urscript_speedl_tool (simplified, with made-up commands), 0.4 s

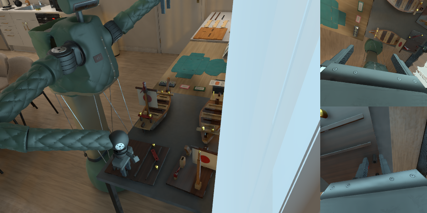R -233 869 685, 0 100 0, -38 0 -93, 32. L 12 284 1344, 0 100 0, -26 0 -96, 110. Camera 907, -5 58 81, 100 8 0

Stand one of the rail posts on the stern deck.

right: speedl(in_tool([0.000, 0.000, -0.001, 0.00, 0.00, 0.00]), a=5)
right: rq_move(255)
left: speedl(in_tool([0.000, 0.000, 0.000, 0.00, 0.00, 0.00]), a=5)
left: rq_move(0)
